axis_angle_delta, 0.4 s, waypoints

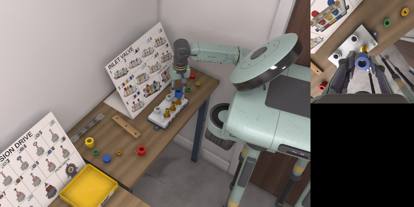R 488 -231 893, 0 0 -100, -84 -54 0, 36. Base. Camera 175 967 2178, 22 -63 -75, -94 -35 2

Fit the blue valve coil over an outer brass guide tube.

position: -0.1 -1.0 -1.0; rotation: -0.42 -0.19 0.89 0.6; gripper: 2.4
base: 0.0 0.0 0.0
